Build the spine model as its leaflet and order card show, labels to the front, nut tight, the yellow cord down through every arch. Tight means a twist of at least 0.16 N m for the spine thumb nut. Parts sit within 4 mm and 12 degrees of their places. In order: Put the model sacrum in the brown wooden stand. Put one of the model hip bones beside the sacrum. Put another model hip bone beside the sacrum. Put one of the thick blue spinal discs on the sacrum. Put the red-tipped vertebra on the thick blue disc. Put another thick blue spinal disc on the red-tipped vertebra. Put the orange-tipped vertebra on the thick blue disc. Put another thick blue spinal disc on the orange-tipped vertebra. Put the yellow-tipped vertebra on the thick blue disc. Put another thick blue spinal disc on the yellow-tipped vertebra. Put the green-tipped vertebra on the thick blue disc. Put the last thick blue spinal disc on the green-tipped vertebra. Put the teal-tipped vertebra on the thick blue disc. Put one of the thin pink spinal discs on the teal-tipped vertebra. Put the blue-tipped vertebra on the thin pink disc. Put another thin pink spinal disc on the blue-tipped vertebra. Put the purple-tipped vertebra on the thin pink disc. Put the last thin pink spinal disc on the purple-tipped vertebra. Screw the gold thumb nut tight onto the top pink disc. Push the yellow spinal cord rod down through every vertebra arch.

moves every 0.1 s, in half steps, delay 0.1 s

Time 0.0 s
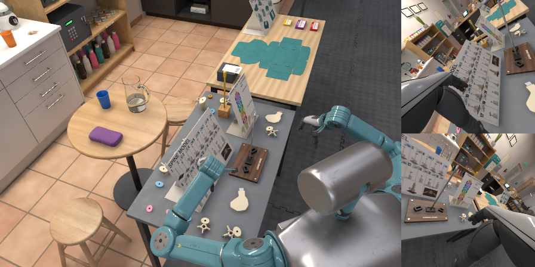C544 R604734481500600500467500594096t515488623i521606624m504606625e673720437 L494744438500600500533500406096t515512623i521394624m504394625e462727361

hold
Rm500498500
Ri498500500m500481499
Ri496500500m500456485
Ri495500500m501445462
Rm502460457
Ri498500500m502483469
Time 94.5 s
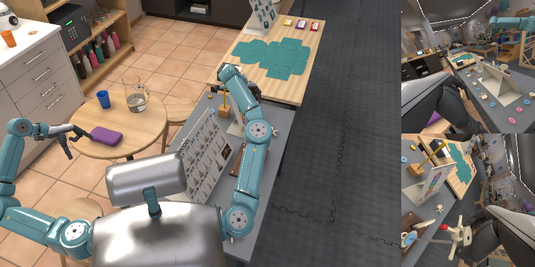C544 R549711510533590471562502578042t515518624i524577625m506574625e539685437 L371710455544588483450508414069t515511623i515397625m506457574e325707384

R501504489500514496500
R500502496499506497500
hold
hold
R500500500500500500500
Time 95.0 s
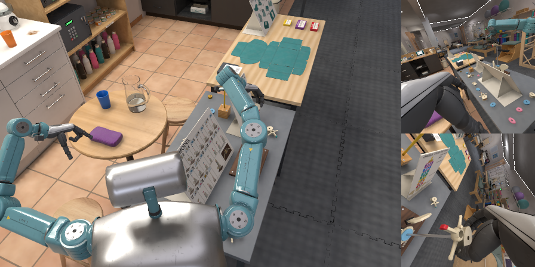C544 R549713508534588466571500570042t515518624i524577625m506574625e536686439 L371710455544588483450508414069t515511623i515397625m506457574e325707384

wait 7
R500500500502500501500
R500500500504504505500
R500500500508506507500
R500504500
R500508500502502501500
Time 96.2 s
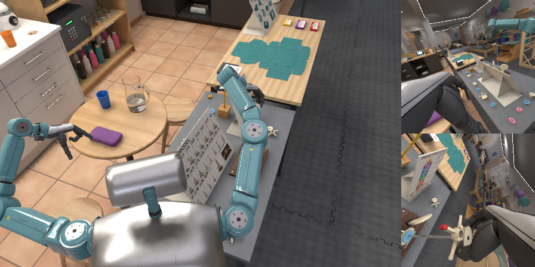C544 R549713508531590468573499569042t515518624i524577625m506574625e537686438 L371710455545588483450508414069t515511623i515397625m506457574e325707384

R500510500
R500510500
R500512500
R500512500
R500510500
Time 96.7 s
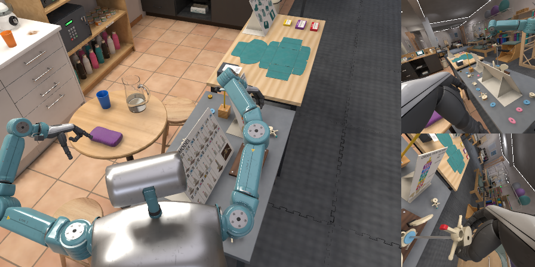C544 R549716508530590469573499568042t515518624i524577625m506574625e539687438 L371710455544588483450508414069t515511623i515397625m506457574e325707384

R500508500
R500506500
hold
hold
hold
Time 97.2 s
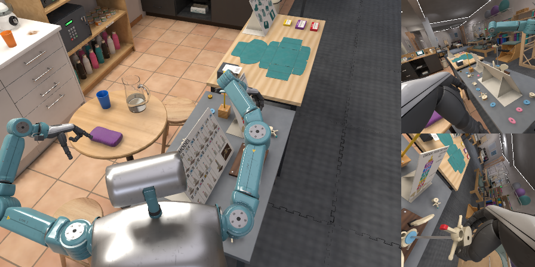C544 R549718508530590469573499568042t515518624i524577625m506574625e540688438 L371710455544588483450508414069t515511623i515397625m506457574e325707384

R500512500
R500528500
R500552500e517516498
R500576500
R500594500
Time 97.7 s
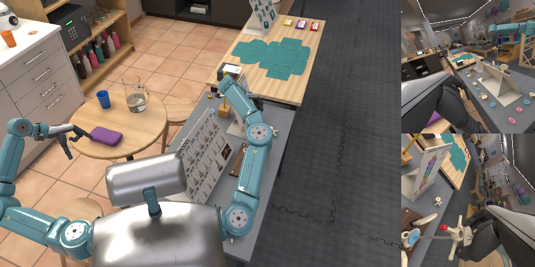C544 R549726508530590469573499568042t515518624i524577625m506574625e542690438 L371710455545588483450508414069t515511623i515397625m506457574e325707384

R500606500
R500612500
R500612500
R500610500e503548504
R500606500e496542503
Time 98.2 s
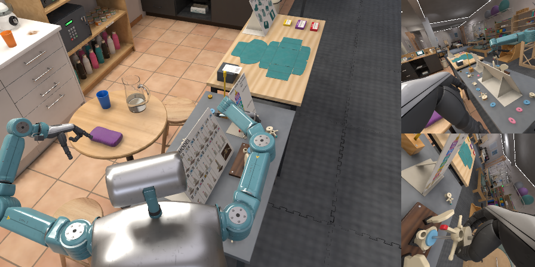C544 R549755508530590469573499568042t515518624i524577625m506574625e546703439 L371710455544588483450508414069t515511623i515397625m506457574e325707384

R500594500
R500576500
R500554500
R500534500t501509499i500494500m500496499
R500518500t500503500i500498500m500498500
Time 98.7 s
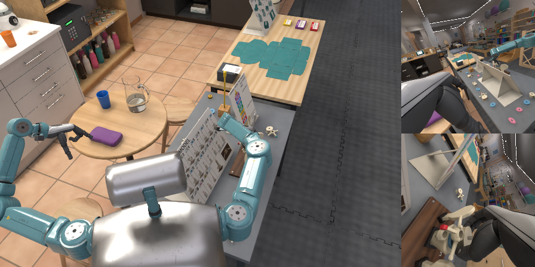C544 R549775508530590468573499568042t515518624i524577625m506574625e544714440 L371710455544588483450508414069t515511623i515397625m506457574e325707383

R500508500t500499500i500501500m500501500
Rt500499500m500502500
Rt500499500i500502500m500502500
R500500500t500498500i500503500m500503500
Rt500494500i500506500m500506500
Rm500507500
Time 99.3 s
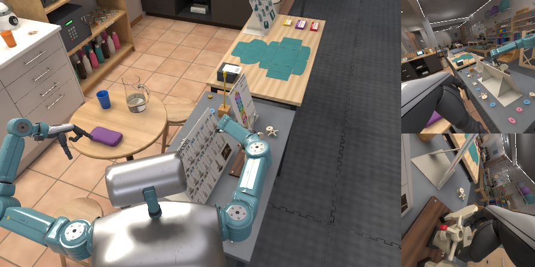C544 R549777508530590469573499568049t514515624i524580625m506578625e544715440 L371710455544588483450508414069t515511623i515397625m506457574e325707383

Ri500502500
Rt501498500
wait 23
Lt500501500
Li500498499
hold
Li500497499
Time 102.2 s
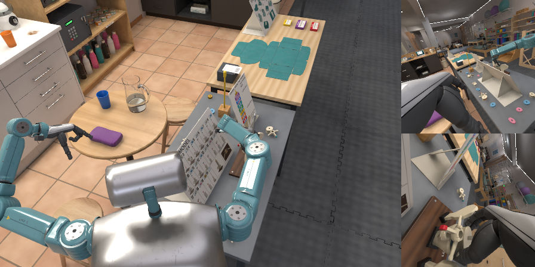C544 R549777508530590469573499568058t515510624i524583625m506584625e544715440 L371710455544588483450508414070t515512623i515397625m506457574e325707383

hold
hold
hold
R499498502 Li500501500
R495488504 L497506501500498500500t500495501i499506501
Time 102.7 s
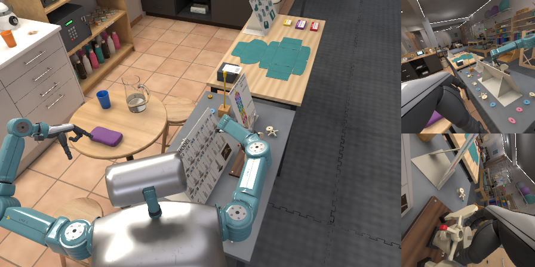C544 R549777508530590469573499568058t515510624i524583625m506584625e544715440 L371710455544588483450508414071t515512623i515395624m506457574e325707383

R491474509 L494514503500494500500t500489501i499511501
R486456513502498501500 L488526505500488500500t500488501i500510500
R480444516503494504500 L482536508499484502500t500489499i500508499
R469428510509480509500 L476548514499478502500t500490493i500509490
R464416503516464516500e563446473 L473560519499474502500t500488485i500511483
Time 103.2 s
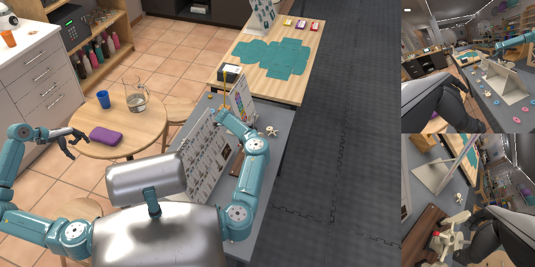C544 R545767511529591471571500571058t515510624i524583625m506584625e542711441 L368716457545588487458508409048t515497624i515411625m506457574e324709380

R462410495520452522500 L469568522499470502500t502488490i501508493
R462410486519446527500 L467572525499468502500t500490497i501508499m500500498
R465414473517444530500 L466574529499468502500t500499495i501501495m500500501
R470418460515444531500 L467574530499468502500t499497495i500503497m500499500
R476422445511444534500 L469572531499468502500t500490494i501508497m500500498
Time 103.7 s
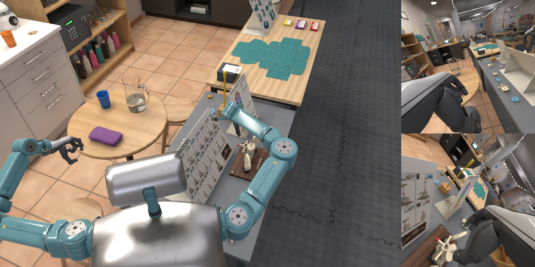C544 R535744508515599498532497595058t515510624i524583625m506584625e562701429 L359735464547589498485506401028t516483611i516424611m506457574e322712373

R482426435507442536500 L468574533497468501500t500502500i500498500m500500501
R485432428505442537500 L470572534499470502500t500498500i500503497m500500499
R488434422500442537500 L473568533499472502500t500507499i499494497m500500502
R488438420496442537500 L474560529499474502500
R487440424494442536500 L476550526499478502500
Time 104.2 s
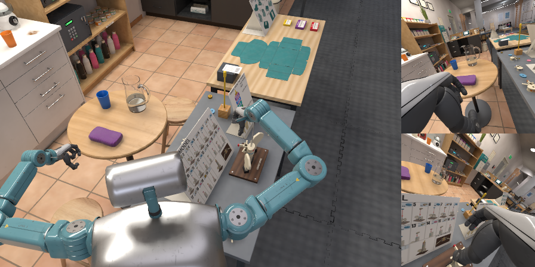C544 R529725490483598502482494598059t515510624i524583625m506584625e580702410 L351754473545589509512504401027t516482608i516425608m506457574e322715373

R487444429490444534500 L483540522499482502500
R488448436488448530500 L486532517500486500500
R491460447488456525500e502496497 L489524512500490500500
R492470461489466519500 L493516508500492500500
R496482475491480511500 L497510505
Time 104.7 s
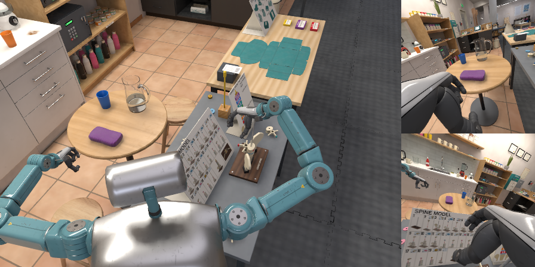C544 R525712473461590482442491581059t515510624i524583625m506584625e584702403 L347763478543589514525503403031t516485607i516422608m506457574e323718375

R496490486494488506500 L498506503
R499496493 L499504502
R499498497499496502500 L499502502500498500500
hold
R500500500
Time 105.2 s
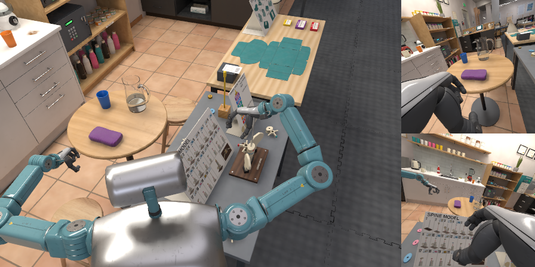C544 R525710470459588476436491576059t515510624i524583625m506584625e583702404 L347764479543589515527503404031t516485607i516422608m506457574e323719376

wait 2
B500500497
B501501489
B502502478
B504503466
B505504456
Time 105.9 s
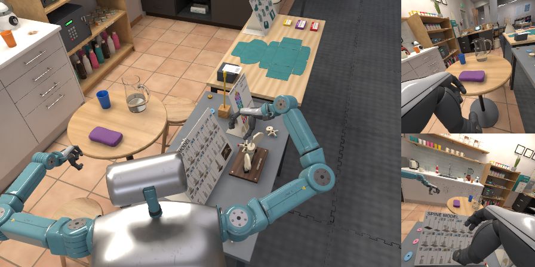C544 R529710468459588477438491578059t515510624i524583625m506584625e585702400 L351764483543589514524503403031t516485607i516422608m506457574e324719381

B506505447
B506506439
B507506432
B508506428
L500500500 B508507425
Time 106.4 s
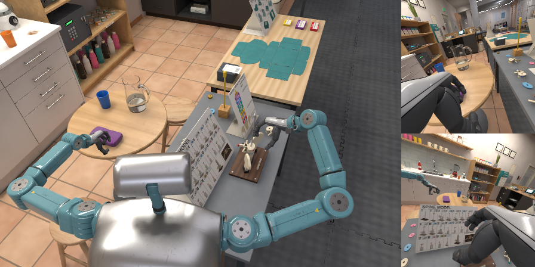C544 R551710453455588486456491590059t515510624i524583625m506584625e592702375 L381764506545589504503503400031t516485607i516422608m506457574e333719412

B508507425
B508507426
B508507429
B507506433
B507505440
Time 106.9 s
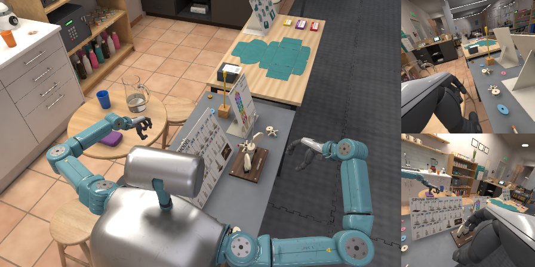C544 R576710426453588500484491598059t515510624i524583625m506584625e592702340 L428764526545589491474503403031t516485607i516422608m506457574e355719449

B506505448
B505504458
B503503468
B502502479
B501501490
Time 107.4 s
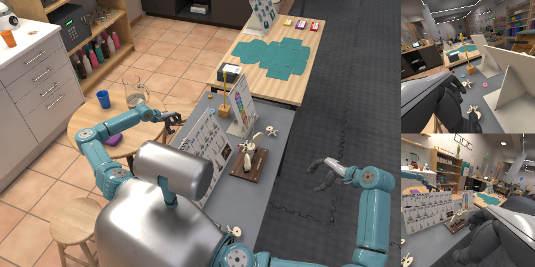C544 R587710406453588509502491600059t515510624i524583625m506584625e587702318 L460764531542589483457503410031t516485607i516422608m506457574e374719470

hold
hold
hold
hold
L495510497500494500500
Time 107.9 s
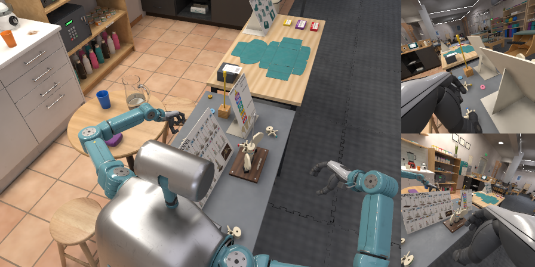C544 R588710404454588510504491600059t515510624i524583625m506584625e587702316 L463764531542589482455503411031t516485607i516422608m506457574e376719471

L487524495499486502500
L476544489499476502500
L466562483499466502500
L455582477497456501500
L452592475497450501500
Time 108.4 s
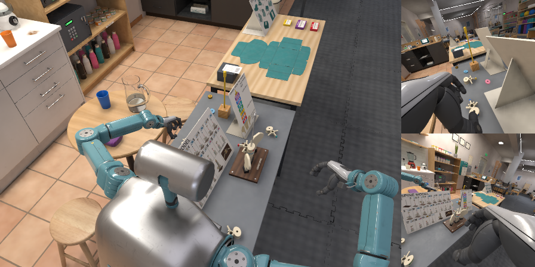C544 R588710404454588510504491600059t515510624i524583625m506584625e587702316 L458773529543590489471502404031t516485607i516422608m506457574e372719468

L458590477497452501500
L469578482499460502500
L485562489499474502500
L498548495500486500500
L504532500500494500500
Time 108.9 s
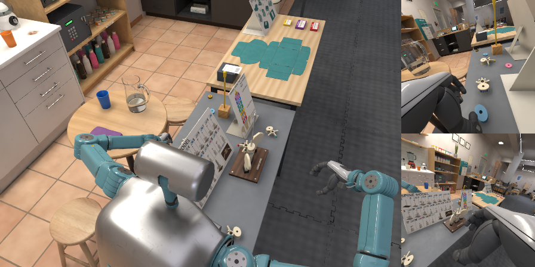C544 R588710404454588510504491600059t515510624i524583625m506584625e587702316 L449795524544590504508500400031t516485607i516422608m506457574e371725466

L506518501
L504508500
L502504501
hold
hold
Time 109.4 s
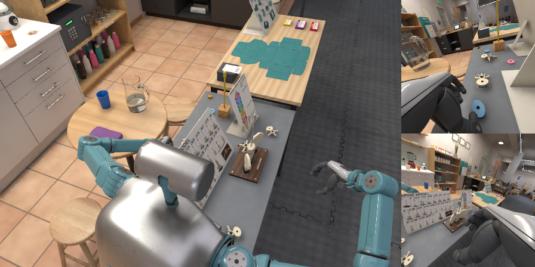C544 R588710404454588510504491600059t515510624i524583625m506584625e587702316 L450799524544590505510500400031t516485607i516422608m506457574e372727467

L501500498
hold
L500502500
L503508502500504500500
L508516502500510500500
L513526501500514500500
L515532502500514500500
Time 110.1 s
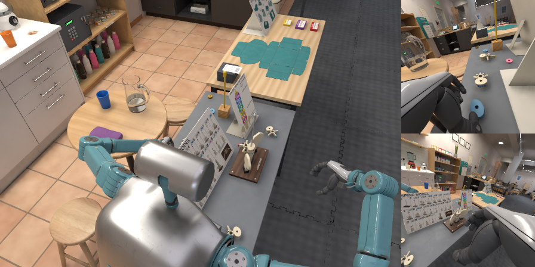C544 R588710404454588510504491600059t515510624i524583625m506584625e587702316 L451801525544590503506500400031t516485607i516422608m506457574e373728467

L515532502
L513528501t500497499i500502499
L509518500t501492499i501508499
L504510500500500500500t502488499i502512500
Lt500499500i500501500
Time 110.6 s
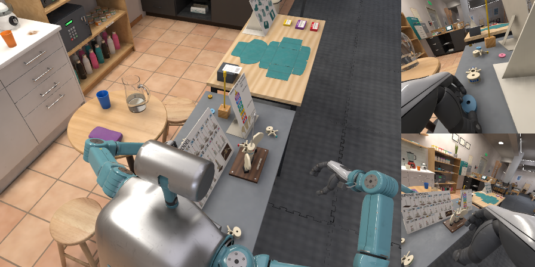C544 R588710404454588510504491600059t515510624i524583625m506584625e587702316 L454808525544590500500500400026t516482606i516424607m506457574e377732468

Lt500498499i500502499m500500498
Lt500497499i500503498m500500497
Lt500496499i500504499m500500497
Lt500495499i501505499m500500497
Lt500494499m500500497
L500500500i501506499m500500497
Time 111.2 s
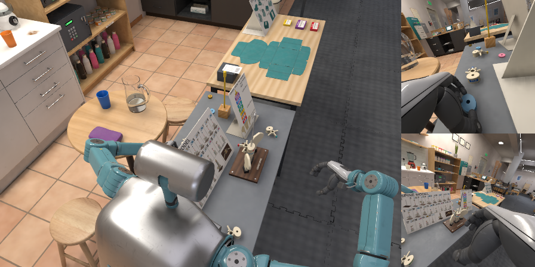C544 R588710404454588510504491600059t515510624i524583625m506584625e587702316 L455808525544590500500500400025t516481607i516426607m506457571e377733468

L500488500
L500472500m500500497
L501454503501502498500
L503440506499508497500m500500497
L512424516498520492500
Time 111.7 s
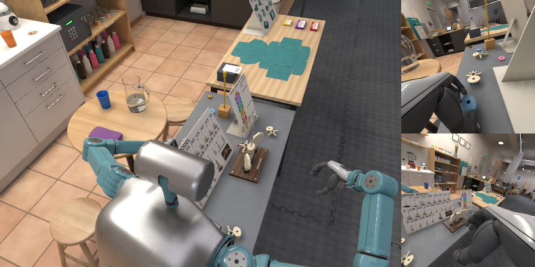C544 R588710404454588510504491600059t515510624i524583625m506584625e587702316 L455803525544590500500500400025t516481607i517426608m506456566e375730468

L517412528498532487500m500499498
L516414532497536485500
L516422532496534486500
L517428530496532486500t500493498m500499499
L526418531496534486500
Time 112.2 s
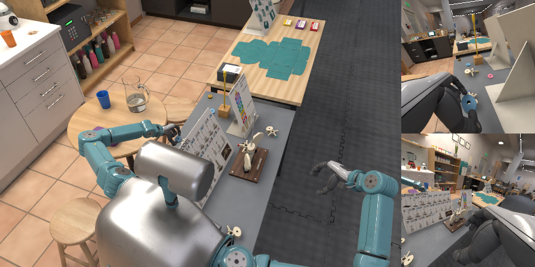C544 R588710404454588510504491600059t515510624i524583625m506584625e587702316 L459782531551585486474499403025t516481607i517426608m506456564e374721469

L539402533494538485500e550514530
L558392528493538487500e567510535
L572394519496530491500
L582396514499518497500
L588404506502508501500
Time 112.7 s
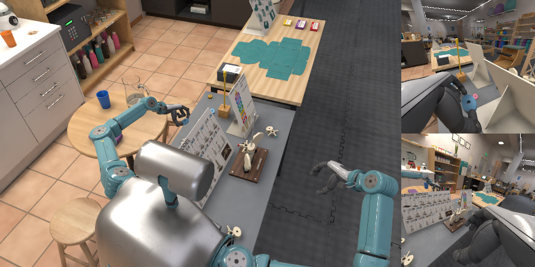C544 R588710404454588509504491600059t515510624i524583625m506584625e587702316 L471756538553578466446500416026t516481607i517426608m506455563e388722477

L597410499504498505500
L602416493507492508500
L605422488508488511500
L607426484508486511500
L611432477508484511500e589444504
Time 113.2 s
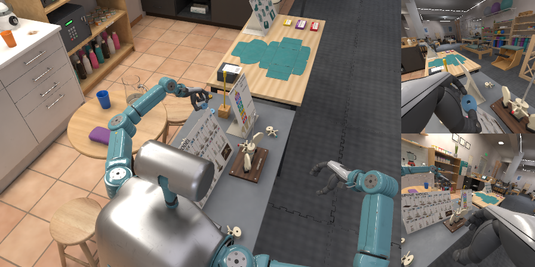C544 R588710404454588509504491600059t515510624i524583625m506584625e587702316 L499731537548582470448499415026t516480607i517425608m506455563e414710484

L613440469508484511500e594442495
L612448460508486511500e596448487
L609458449506488510500e594456479
L604472441505492507500e592466476
L598484436503494506500e581474470
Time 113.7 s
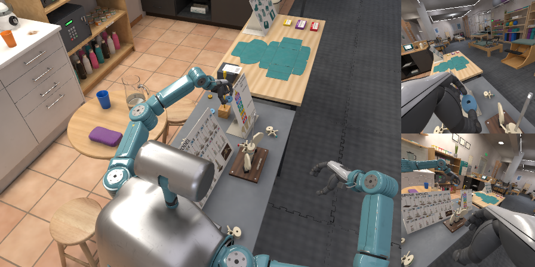C544 R588710404454588509504491600059t515510624i524583625m506584625e587702316 L529717527543588480459499409026t516480607i517425608m506455563e439697480

L586496431503496504500
L575506432503498504500
L557510438
L541510452
L525510468
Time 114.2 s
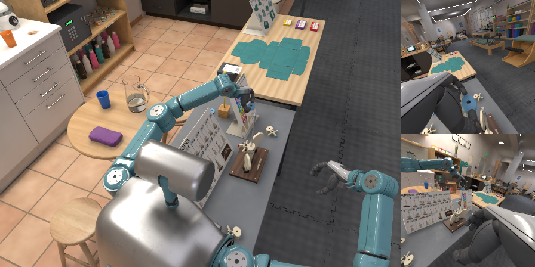C544 R588710404454588509504491600059t515510624i524583625m506584625e587702316 L547717512540590483461500408026t516480607i517425608m506455563e451695475

L513508484
L506504494
hold
hold
hold
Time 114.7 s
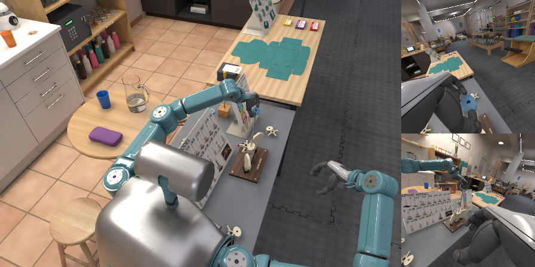C544 R588710404454588510504491600059t515510624i524583625m506584625e587702316 L551718507540590483461500408026t516480607i517425608m506455563e454696474

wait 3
L499498502
L497496501501498498500
L497498501501496498500
L497506501
L500510500
L500512500
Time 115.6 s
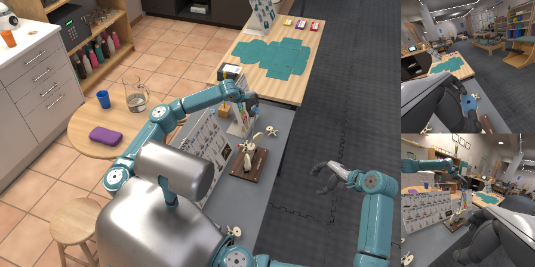C544 R588710404454588510504491600059t515510624i524583625m506584625e587702316 L551718507541590484463500407026t516480607i517425608m506455563e453696475

L500510500
L500510500
L500514500
L499512502
L499510502
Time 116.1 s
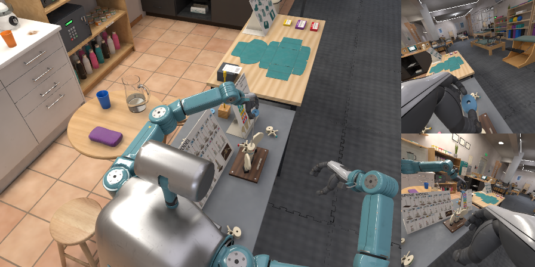C544 R588710404454588510504491600059t515510624i524583625m506584625e587702316 L551721507541590484463500407026t516481606i517426608m506455563e452697475

hold
hold
hold
L499514502
L499532502e493508505
